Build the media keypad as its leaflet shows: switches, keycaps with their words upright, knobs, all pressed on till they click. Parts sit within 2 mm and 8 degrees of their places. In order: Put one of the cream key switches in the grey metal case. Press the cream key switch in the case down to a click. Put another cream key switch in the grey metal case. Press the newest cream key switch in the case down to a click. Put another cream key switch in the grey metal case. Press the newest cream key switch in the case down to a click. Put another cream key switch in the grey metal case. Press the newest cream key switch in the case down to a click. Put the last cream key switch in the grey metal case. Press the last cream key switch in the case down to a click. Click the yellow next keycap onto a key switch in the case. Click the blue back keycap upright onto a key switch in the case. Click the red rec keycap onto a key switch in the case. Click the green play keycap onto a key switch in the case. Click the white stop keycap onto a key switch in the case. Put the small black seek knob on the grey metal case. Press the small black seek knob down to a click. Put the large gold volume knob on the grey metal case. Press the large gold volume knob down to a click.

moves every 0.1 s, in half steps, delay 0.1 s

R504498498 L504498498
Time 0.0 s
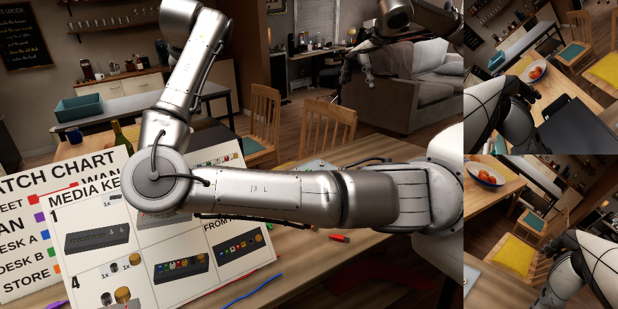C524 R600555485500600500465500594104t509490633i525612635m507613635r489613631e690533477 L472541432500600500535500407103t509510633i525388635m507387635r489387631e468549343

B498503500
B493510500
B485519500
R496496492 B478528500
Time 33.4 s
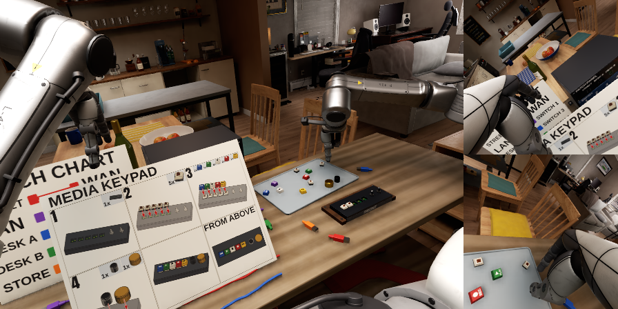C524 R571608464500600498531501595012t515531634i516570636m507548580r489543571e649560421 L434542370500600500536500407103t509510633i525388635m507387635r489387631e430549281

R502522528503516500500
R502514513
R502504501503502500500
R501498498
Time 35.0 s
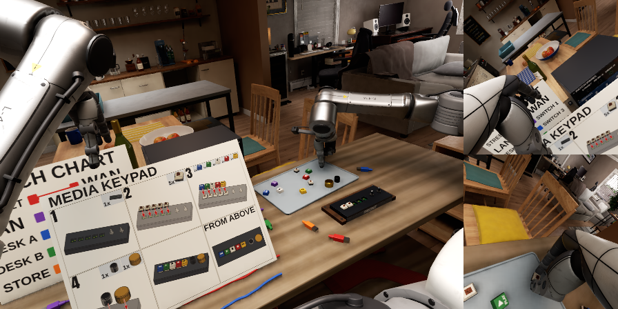C524 R570620472500600500543500590004t516536634i517563636m507548580r489543571e643567423 L434542370500600500536500407103t509510633i525388635m507387635r489387631e430550281

Rt501509497
Rt501509498i501493498r500500497
R501496498t501509498m500500497r500500497
R501474498t501508498m500500497r500500497
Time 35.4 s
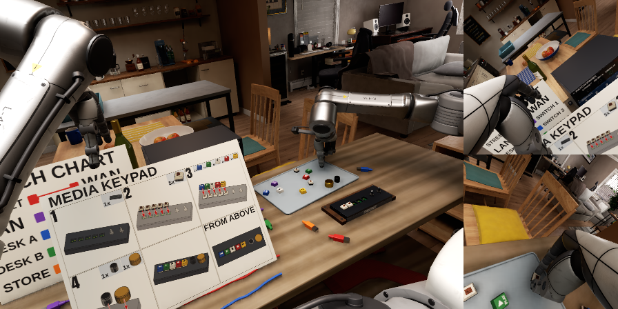C524 R570620472500600500543500590002t516536634i518561635m507548576r489543568e643567423 L434542370500600500536500407103t509510633i525388635m507387635r489387631e430550281

R504452493502496501500t501508498i501492498m500500497r500500497
R505444457502486501500t500508498m500500497r500501497
R507450417500472500500
R510462388498462499500t500508498i501492497m500500497r500501497e552488491
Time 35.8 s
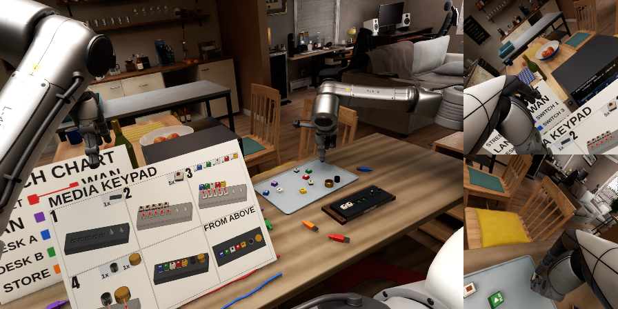C524 R570613471500600501541500591002t516537634i517562636m507548573r489544565e645563422 L434542370500600500536500407103t509510633i525388635m507387635r489387631e430550281

R512474374498454499500
R510486367497450500500t500508497m500500497r500501498
R508492366497448500500
R510498367497450500500
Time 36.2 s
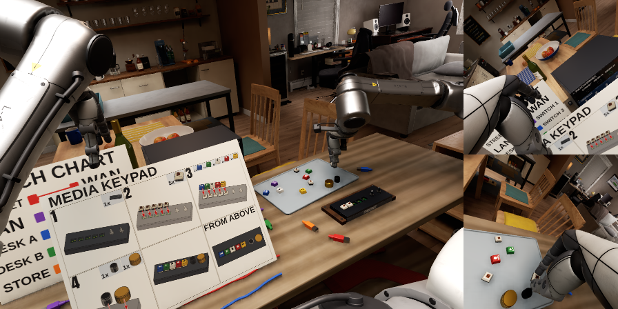C524 R571606443500600502508498600002t516537634i517561635m507548570r489545561e657559420 L434541370500600500536500407103t509510633i525388635m507387635r489387631e430549280

R510504370496452499500t500508498m500501499r500501499
R510510383496456499500
R507516404496462499500
R505526441497476500500
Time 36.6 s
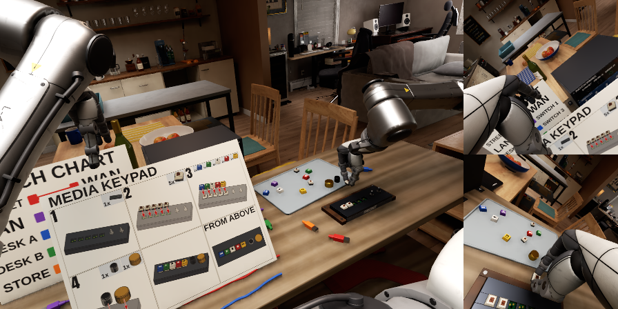C524 R573607417500600501473499596002t516536634i517561635m507549568r489546560e663558418 L434541369500600500536500407103t509510633i525388635m507387635r489387631e430549281

R503532474497490500500
R504522493
R503508497
hold
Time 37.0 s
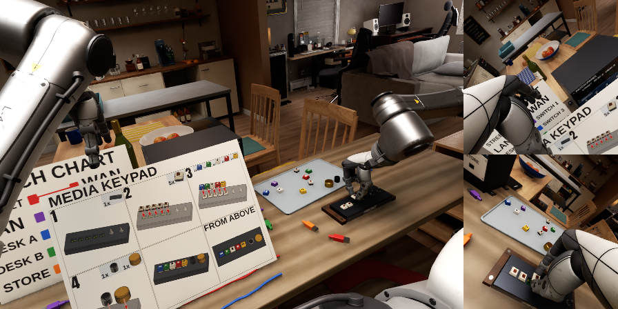C524 R574612409500600500463500593002t516537634i517561635m507549568r489546560e664561418 L434542370500600500536500407103t509510633i525388635m507387635r489387631e430549281

hold
R503504500
R503508500
R503510500
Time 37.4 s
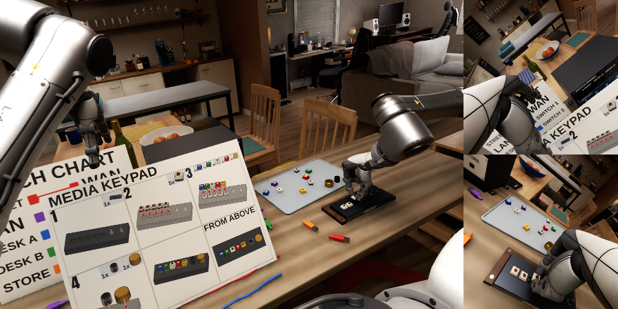C524 R574612409500600500463500593002t516537634i517561635m507549568r489546560e664562418 L434542370500600500536500407103t509510633i525388635m507387635r489387631e430549281

R501508498
R501504498
R501502498
R503504500
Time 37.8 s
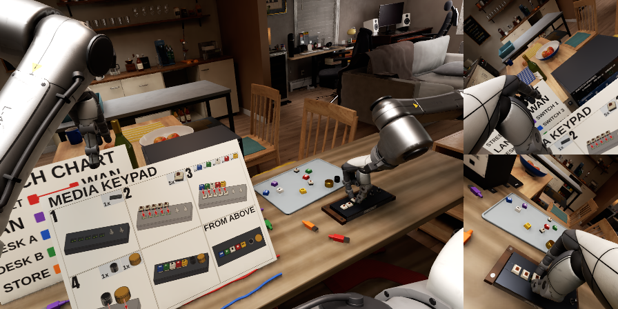C524 R574614409500600500463500593002t516537634i517561635m507549568r489546560e664563418 L434542370500600500536500407103t509510633i525388635m507387635r489387631e430549281

R503504500
R501504498
R501504498t501509497i501494498
hold
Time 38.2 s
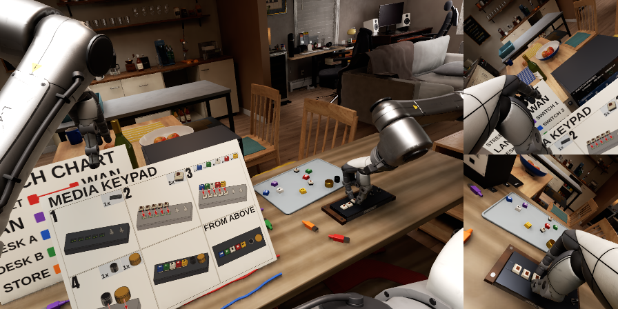C524 R573615409500600500463500593003t516536634i517561635m507549568r489546560e664564418 L434542370500600500536500407103t509510633i525388635m507387635r489387631e430549281

Rt501507498i501496499m500499501r500500501
hold
Rt501507498m500499502r500499502
Rt500505499i500497499
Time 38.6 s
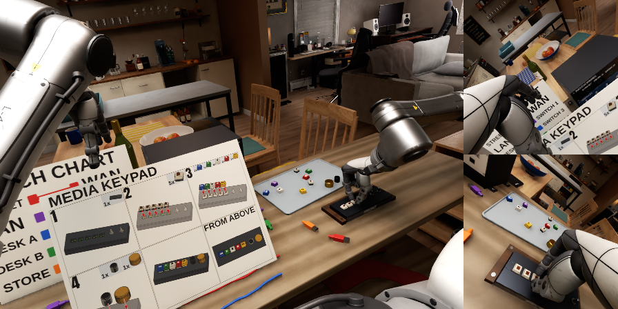C524 R573615409500600500463500593001t516537634i518560635m507548568r489546560e664564418 L434542369500600500536500407103t509510633i525388635m507387635r489387631e430549281

R501500498t500502500i500499500m500501500r500500499
Rt500499500i500501500m500501499
Rr500501499
R503500500i500501500
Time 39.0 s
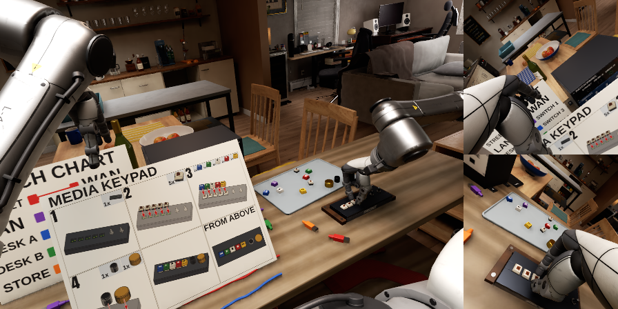C524 R573615409500600500463500593002t516536634i518560635m507549569r489546561e664564418 L434542370500600500536500407103t509510633i525388635m507387635r489387631e430549281

Rt500499500i500502500
Rt499497500i499504500
R501496498t499496500i499505500
R501492498
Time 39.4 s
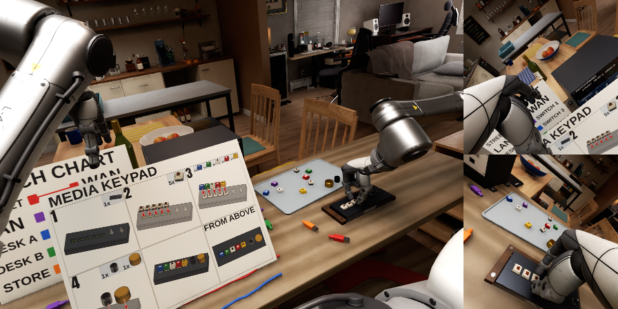C524 R573615409500600500463500593004t516535634i518562635m507549569r489546561e664564418 L434542370500600500536500407103t509510633i525388635m507387635r489387631e430549281

R503482497t500499500i500504500m500500502r500499502
R504476495t500501500r500499505
R510482482i499502500m500497505r500499506
R514492470m499499504r500499506
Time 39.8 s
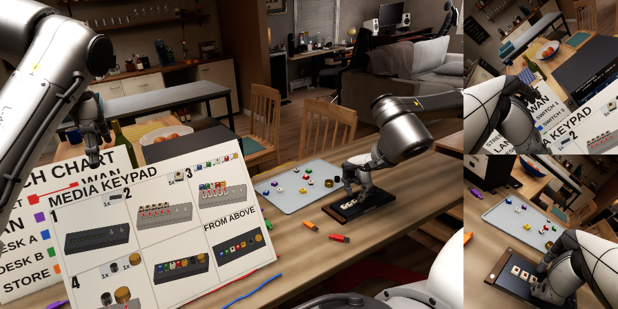C524 R573612409500600500463500593010t516532634i517567635m508549570r489546563e664562418 L434542370500600500536500407103t509510633i525388635m507387635r489387631e430549281

R509504476m499497505r500499505
R505516491m500499504r500498504
R503524497m500499504
R501526498
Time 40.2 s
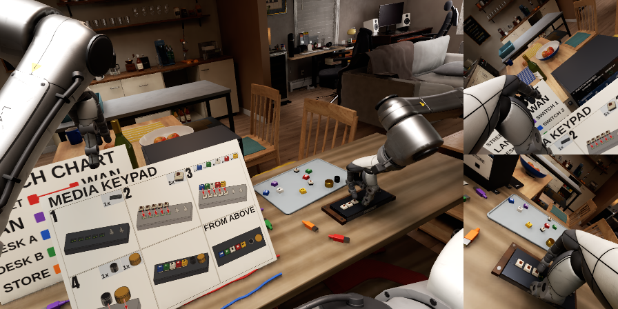C524 R575613405500600500463500593008t516533634i516568635m507545576r489544570e664562418 L434542369500600500536500407103t509510633i525388635m507387635r489387631e430549281

R503526497498498499500i500501501r500500501
R504524495m500501502
R504524495i499503502
hold
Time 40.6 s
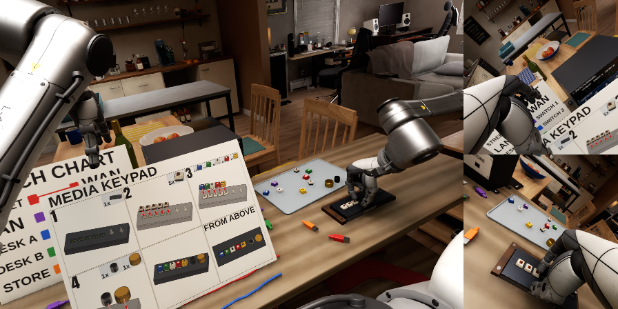C524 R575614405499600502462498593007t516533634i517567634m507545578r489543571e664563418 L434541369500600500536500407103t509510633i525388635m507387635r489387631e430549281

R504522495t499497500i499507503m500501501
R504510495i499509503
R504496495t500499500i499508503
R503478497i499507502
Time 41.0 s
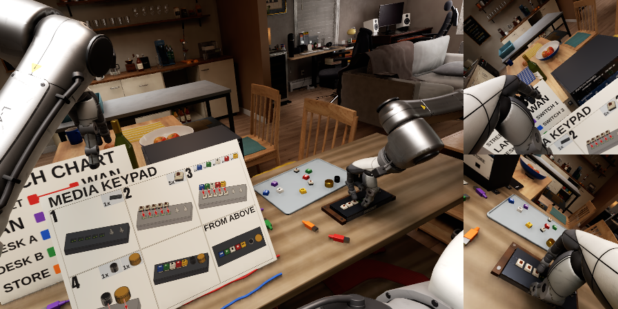C524 R575614405499600502462498592010t515531634i517567635m507547580r489543571e664562418 L434542369500600500536500407103t509510633i525388635m507387635r489387631e430550281

R499462504498502499500i499505501
R486460530500508500500i500498499
R467472561500516500500i500496499
R453486586500522500500
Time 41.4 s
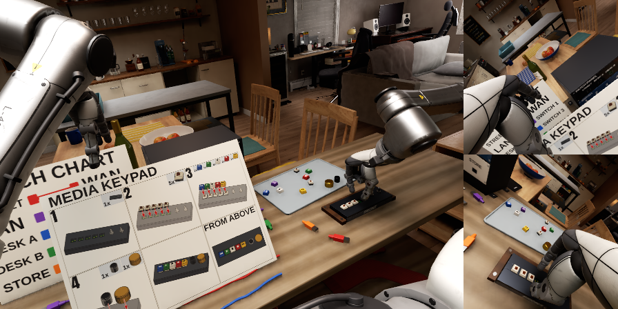C524 R574608407500600500464500593013t515531634i516574637m507547580r489543571e663559418 L434541369500600500536500407103t509510633i525388635m507387635r489387631e430549281

R447496600500526500500i500498499
R448504602500528500500
R450508597502530501500
R456514583503530503500
